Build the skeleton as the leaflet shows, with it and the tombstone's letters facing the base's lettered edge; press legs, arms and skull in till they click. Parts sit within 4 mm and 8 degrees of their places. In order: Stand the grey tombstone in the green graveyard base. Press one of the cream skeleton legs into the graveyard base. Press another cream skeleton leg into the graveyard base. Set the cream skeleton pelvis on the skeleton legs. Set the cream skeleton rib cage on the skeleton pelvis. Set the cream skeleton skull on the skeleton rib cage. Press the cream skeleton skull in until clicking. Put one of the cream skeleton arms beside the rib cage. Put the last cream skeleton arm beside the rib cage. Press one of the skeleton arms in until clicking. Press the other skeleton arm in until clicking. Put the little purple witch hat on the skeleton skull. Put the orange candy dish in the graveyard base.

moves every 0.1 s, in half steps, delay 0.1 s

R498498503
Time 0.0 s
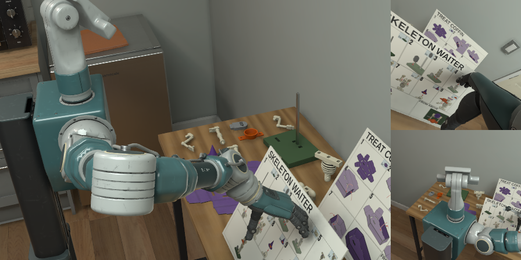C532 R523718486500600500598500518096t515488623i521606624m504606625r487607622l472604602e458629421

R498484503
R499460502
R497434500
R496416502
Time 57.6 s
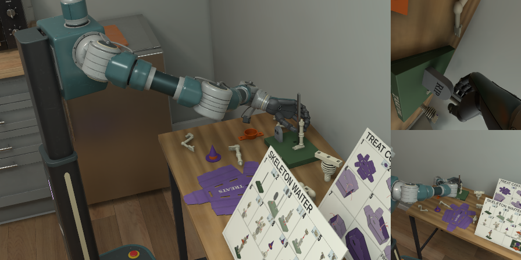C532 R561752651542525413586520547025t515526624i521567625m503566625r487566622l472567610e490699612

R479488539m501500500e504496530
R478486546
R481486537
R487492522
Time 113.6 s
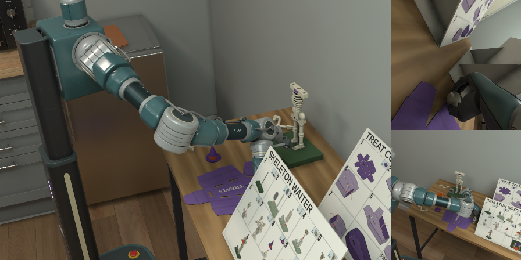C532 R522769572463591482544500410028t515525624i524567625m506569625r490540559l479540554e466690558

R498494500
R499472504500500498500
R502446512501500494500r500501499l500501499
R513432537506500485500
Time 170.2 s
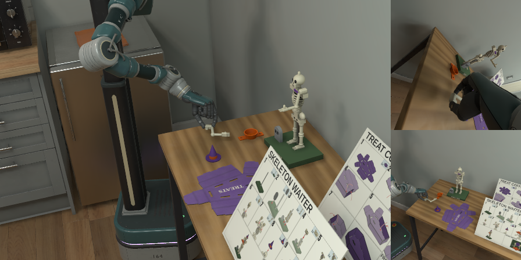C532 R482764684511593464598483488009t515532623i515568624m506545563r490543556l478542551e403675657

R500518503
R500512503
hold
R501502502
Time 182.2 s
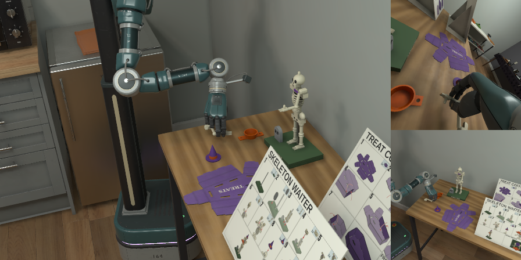C532 R496761669490599498496498400004t515535624i524554625m507555625r490542556l478541551e419714684

R523478498497470522500
R523478498497470522500
R523478498495470524500
R523480498495470524500
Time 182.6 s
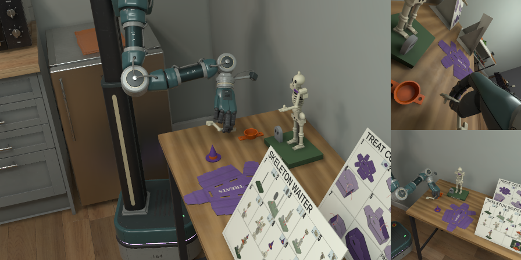C532 R501757667474596492519497402004t515535624i524554625m507555625r490542556l478541551e427710679

R522480499497470522500
R520478497497470522500
R520480497497470522500
R522480499497470522500
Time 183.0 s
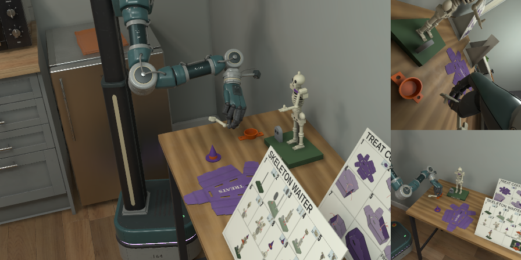C532 R505752666461590482541499409004t515535624i524554625m507555625r490542556l478541551e434707675

R520480500494470522500
R520480500494470522500
R520482500495470524500
R519482498495472524500
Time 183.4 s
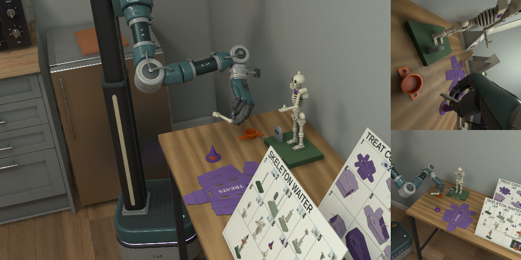C532 R510748665451581469560505420004t515535624i524554625m507555625r490542556l478541551e440703672

R517482500494472522500
R517484502494470522500
R517484502495470524500
R517484502495472524500
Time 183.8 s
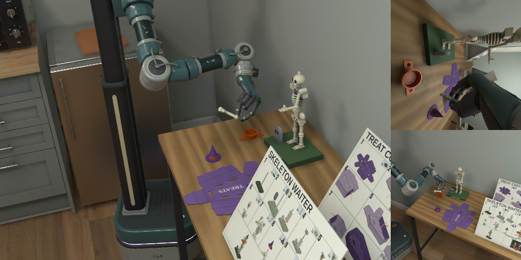C532 R514745664446571454574514435004t515535624i524554625m507555625r490542556l478541551e445700670

R516484501492472523500
R514484502492472523500
R514486502492472523500
R514486502494472525500
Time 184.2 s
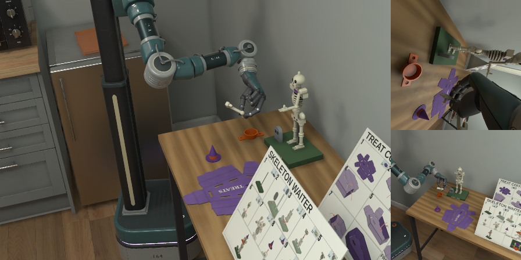C532 R518741664446558439583525450004t515535624i524554625m507555625r490542556l478541551e449697669

R512486503494472525500
R512486503492472523500
R511488504492472523500e514482492
R511488504492472523500
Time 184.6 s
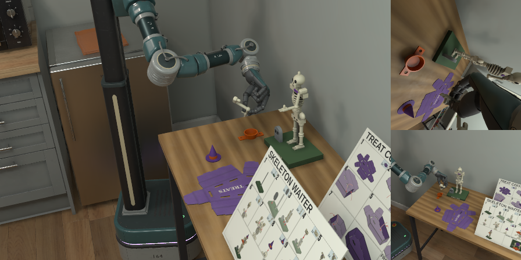C532 R521738663451545426586539467004t515535624i524554625m507555625r490542556l478541551e452694668

R511488502491472524500
R511488502491472524500
R511486502492472523500
R511486504492472523500
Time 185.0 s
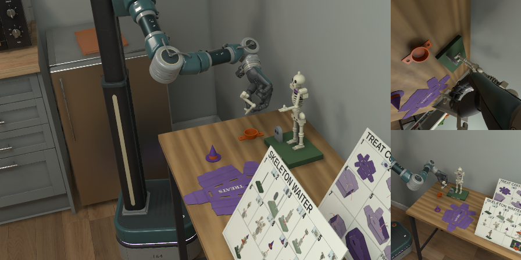C532 R524735663461532414583552482004t515535624i524554625m507555625r490542556l478541551e454692667

R511484502491474524500
R513484500492474526500
R513484500492474526500
R514484502492474526500
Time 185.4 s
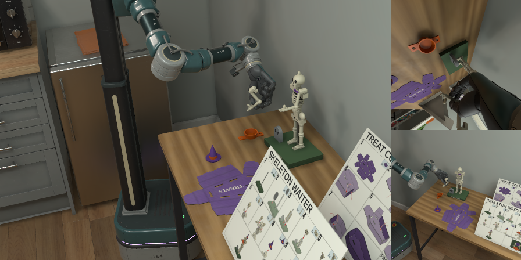C532 R528732662474520406574567494004t515535624i524554625m507555625r490542556l478541551e456689666

R513482500492474526500
R514480499492474526500
R514480499492474526500
R514480499490476527500
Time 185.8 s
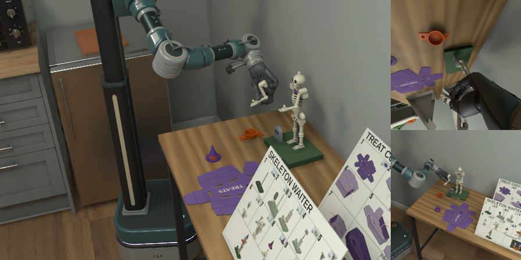C532 R532728662490511401560580503004t515535624i524554625m507555625r490542556l478541551e458686665

R516480498492476529500t503513496i498494498r500501500l500501500
R518478497492476529500
R516478498493476528500
R516476498490476527500
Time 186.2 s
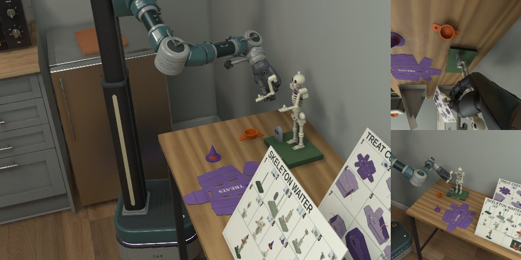C532 R537723661506504400541591507004t516536624i524555626m507555625r490543556l478542551e460683664

R518476497490476527500
R518476497492476529500
R518476497492478529500
R518478497490478527500
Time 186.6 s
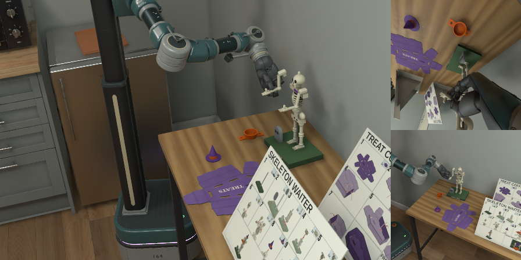C532 R542718660523501403520598506004t516536624i524555626m507555625r490543556l478542551e462679663

R515484496492480523500
R510494497494484519500t501512496i498492497
R504508499497490512500
R501518502498494507500
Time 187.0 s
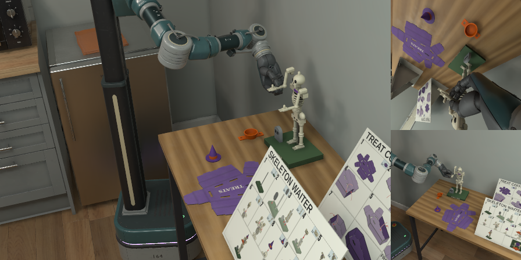C532 R545717659535501406505600503004t516536624i524554626m507555625r490543556l478542551e463678663

R500518503
R500514503
R498508501
R497504502
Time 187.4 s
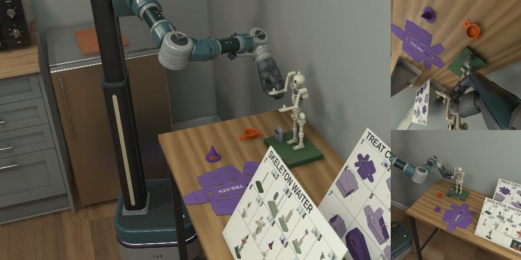C532 R545721659536501407504600502004t516536624i524554626m507555625r490543556l478542551e463679663

hold
hold
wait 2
R498506501498502504500
R498514501496504508500
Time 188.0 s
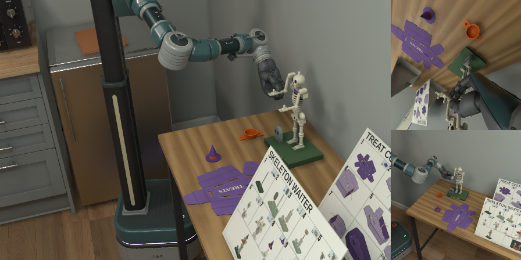C532 R545722659535501406503600502004t516536624i524554626m507555625r490543556l478542551e464679664

R498516504495504506500
R498512504
R497512502
R497512500
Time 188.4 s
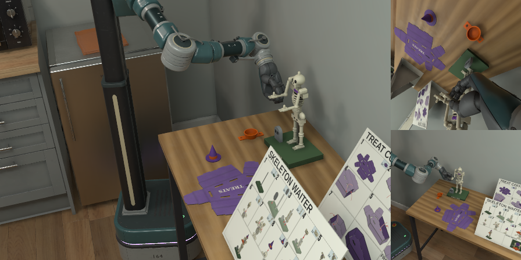C532 R545725659534500406500600500004t516536624i524554626m507555625r490543556l478542551e465681665

R498510501
R500508503
R497504502
R497500502
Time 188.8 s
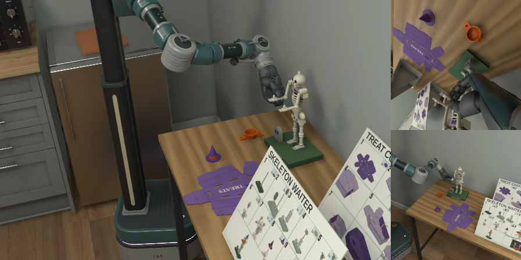C532 R545727659534500406500600500004t516536624i524554626m507555625r490543556l478542551e465682666

hold
Rt500512497m499494498
hold
hold
hold
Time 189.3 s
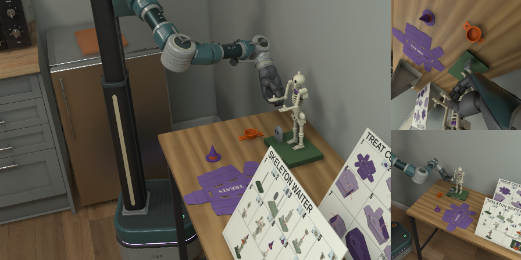C532 R545727659534500406500600500004t515535625i524554626m506555625r490543556l478542551e465682666

Rt500509497i499495498m499496498
Rt500503499i500498499m500499499
Rt500499500i500501500m500501500
Rt500499500i500501500
Rt500498500i500502500m500502500
Rt500498500i500502500m500503500
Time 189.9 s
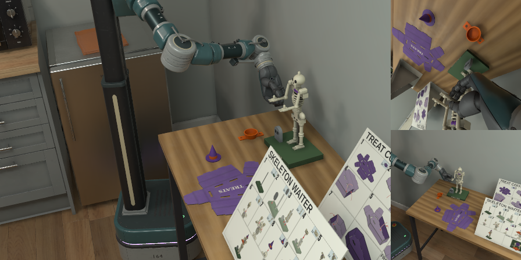C532 R545727659534500406500600500008t515533625i524556626m506556626r490543556l478542551e465682666

Rt500495500i500507500m500507500r500499501l500499501
Rt500495500i499509500m500508500r500497503l500500503
Rt500497500i500507500r500498506l500499504
Ri500503500l501498506
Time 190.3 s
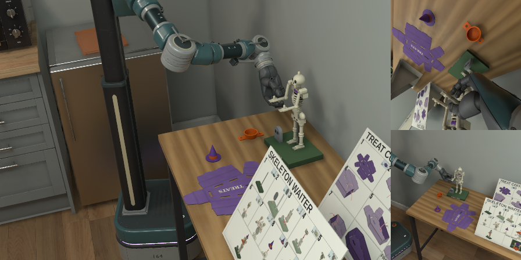C532 R545727659534500406500600500021t515528625i524564626m506564625r490540559l478542554e465682666

Rr500500503l501498503
Rr500500502
Rr500500502l500500502
Rr500500502
Rr500500502
Rr500500502
Rl501499501
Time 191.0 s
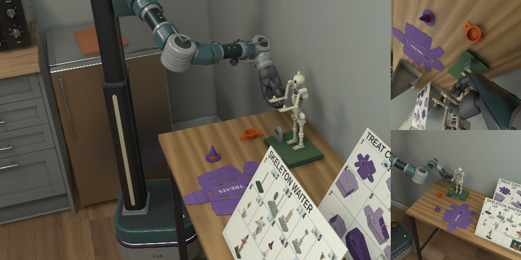C532 R545727659534500406500600500022t515528625i524565626m506565626r490540565l478540559e465682666

R496498505
R489498526
R483498548t500501500i500499500m500499500
R491490552508504497500t500502500m500498500
R503478540516508491500i500499500
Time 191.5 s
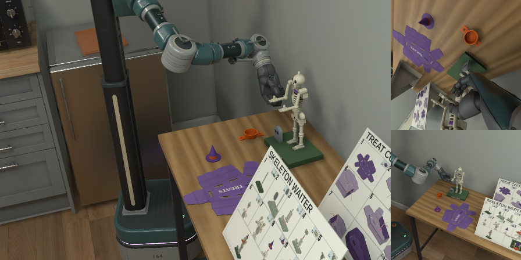C532 R543727665534501406500600501021t515529625i524564626m506565625r490540566l479539560e466683667

R516468521524512485500
R525464506528514484500
R529464498530516483500
R527466500531516484500e510484497
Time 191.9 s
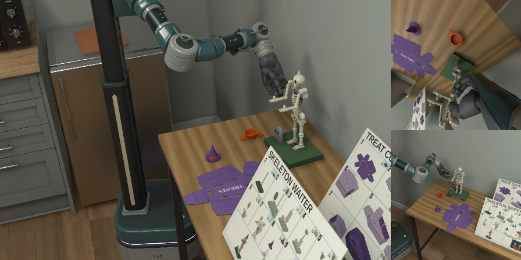C532 R547721669525515404511598518018t515530625i524564626m506563625r490540566l479539560e468682668

R521470502531518484500e509484496
R516474501529518486500
R511480502529520488500
R507484500529522488500
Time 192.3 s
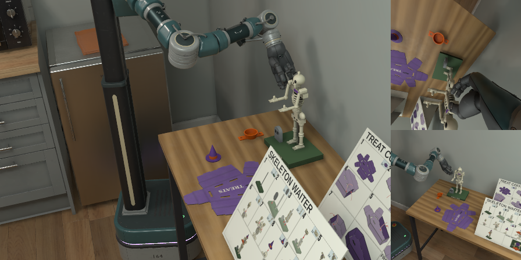C532 R551716669515534407525590537018t515530625i524564626m506563625r490540566l479539560e470679667

R504488502529522488500
R501490502528522491500
R501490502528522491500
R502490503528522491500
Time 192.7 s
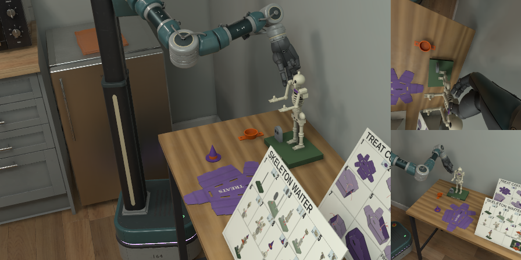C532 R552715669503553415538578550018t515530625i524564626m506563625r490540566l479539560e470679667

R500492503528522491500
R500492503528522491500
R500490500528522491500
R500490500528522491500
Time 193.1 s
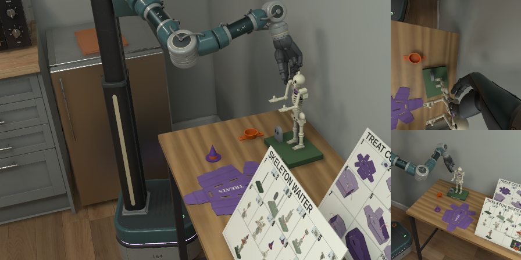C532 R552714669494570428552564557018t515530625i524564626m506563625r490540566l479539560e469679667

R500492500528522491500
R499492498528524491500
R499490498528524491500
R502490499528522491500
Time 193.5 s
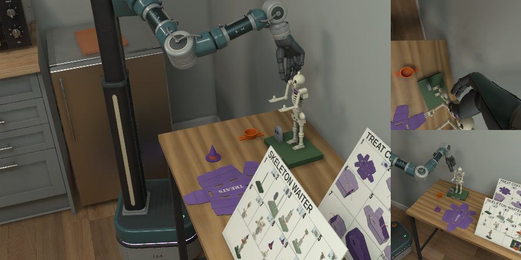C532 R553713669488584447565547559018t515530625i524564626m506563625r490540566l479539560e467680666

R505486496528524491500
R510480493527526492500
R514472489526528495500
R519466486525528496500
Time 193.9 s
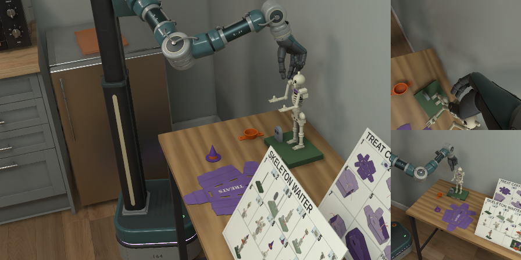C532 R554710669485593468578531554018t515530625i524564626m506563625r490540566l479539560e467680666

R524462482522528496500
R526462481519528498500
R521470484516524498500
R516484488512518499500
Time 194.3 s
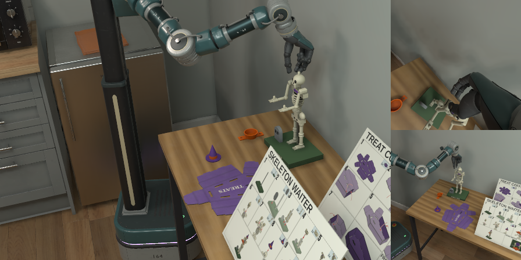C532 R560703665482597487589522541018t515530625i524564626m506563625r490540566l479539560e473677668

R507502492507512500500
R503514498
R498516501
R497512502
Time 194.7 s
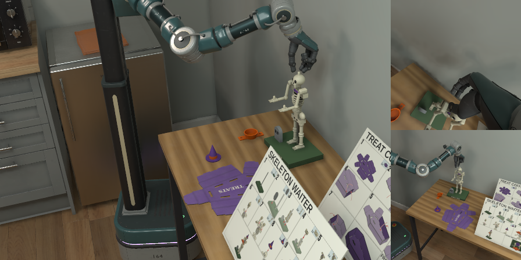C532 R562704664481598493591520535018t515530625i524564626m506563625r490540566l479539560e473677669

hold
hold
hold
hold
hold
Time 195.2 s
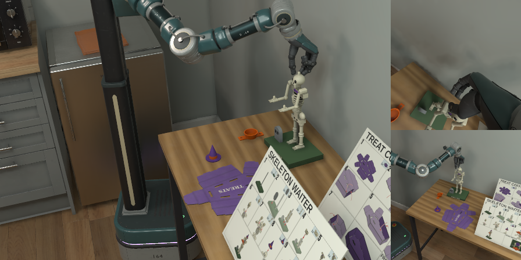C532 R562705664481598493591520536018t515530625i524564626m506563625r490540566l479539560e473678669

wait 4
R497508502500502500500
R497520500
R497524500501502502500
R498522501
R498520504
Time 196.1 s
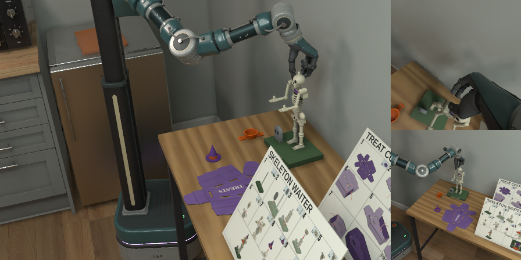C532 R562709663480598494592521534018t515530625i524564626m506563625r490540566l479539560e473679669

R497520502
R497528502
R498536501
R498536501
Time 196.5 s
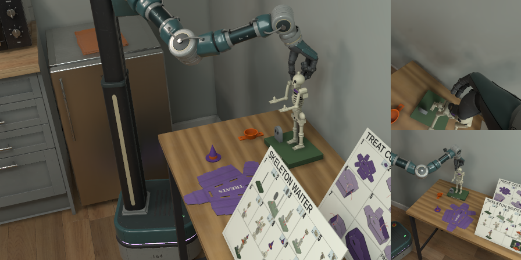C532 R562710664481598493592520534020t514528625i524564626m506563625r490540566l479539560e473679670

Rt501504500
R496536501500500500500
R496536501t501505499
hold
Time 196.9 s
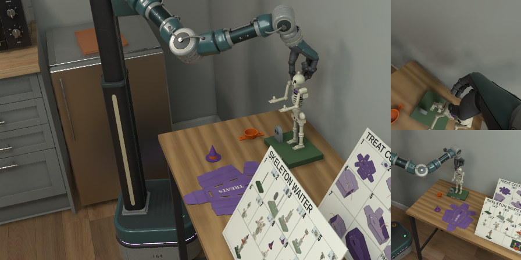C532 R562710664481598493592521534021t515528625i524564626m506563625r490540566l479539560e474679670

Rt501505499
R497530502
R497510502t500505500
R500486500t500505500
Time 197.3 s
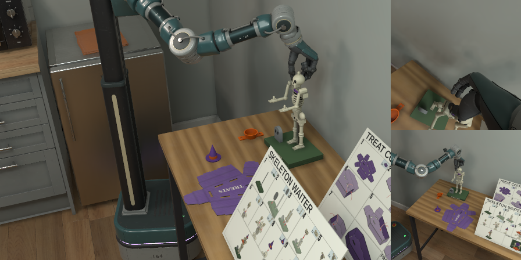C532 R562710663480598493592521534019t515530624i524564626m506563625r490540566l479539560e474679670

R511460492501500494500
R523436480498500491500t500501500
R538432467496498485500t500497501
R546448458495498484500
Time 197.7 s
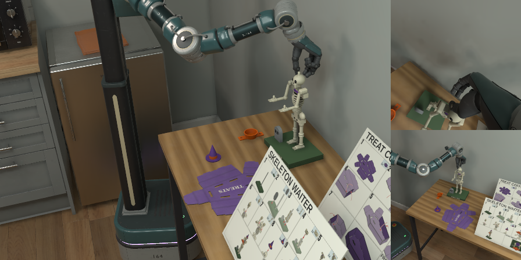C532 R566702659483598492592518534015t515534624i524564626m506563625r490540566l479539560e478673670

R524492459499498488500
R493530468503500498500
R476528468504500505500
R478506467503500508500
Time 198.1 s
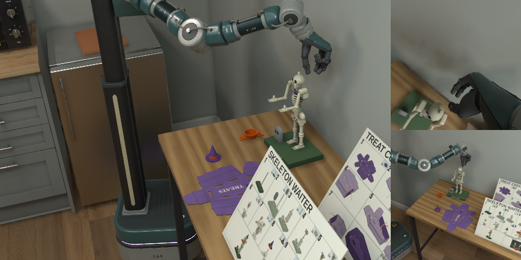C532 R570702651488599493593513535018t515531625i524564626m506563625r490540566l479539560e480671671

R486500478502500506500
R492512493502500503500
R494514502
R495510504
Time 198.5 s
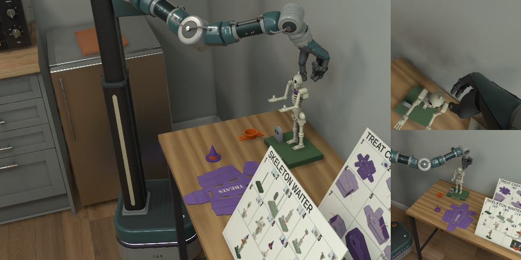C532 R568704647485599495592516535018t515531625i524564626m506563625r490540566l479539560e481669671

hold
R497500502
hold
hold
hold
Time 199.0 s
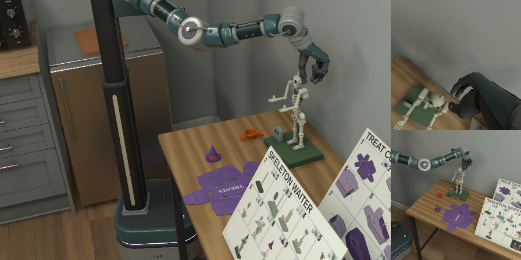C532 R568705646485599495592516535018t515531625i524564626m506563625r490540566l479539560e481669671

R497504502498500504500
R497512502495500506500
R496516505495498506500
R498516507498498504500
R498516504500500503500
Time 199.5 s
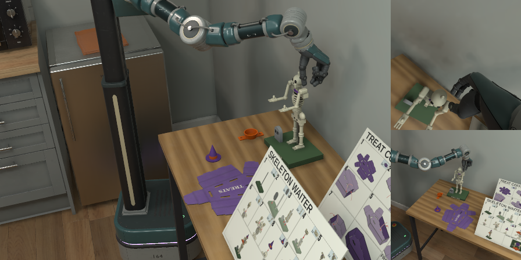C532 R568708646481598492591521536018t515531625i524564626m506563625r490540566l479539560e483669672

R497518502
R495518504
R494522502
R496530501
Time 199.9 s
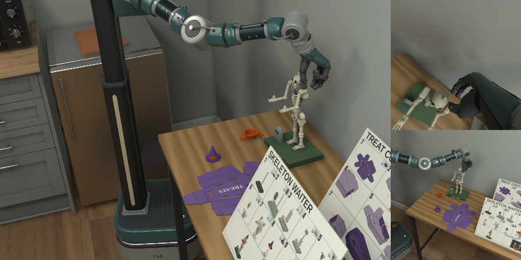C532 R568710647480598492591521535019t514530625i524564626m506563625r490540566l479539560e483669673

R496536501
Rt501501500
R494536499
Rt502502500
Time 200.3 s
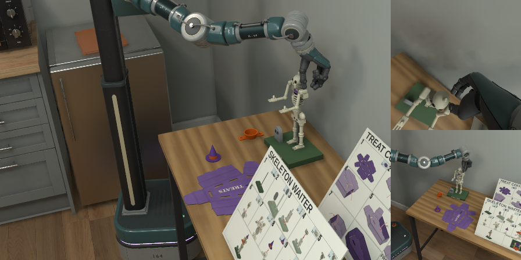C532 R568710647480598492591521535020t514529625i524564626m506563625r490540566l479539560e485668674

hold
Rt503503500
hold
R494532499t503503500
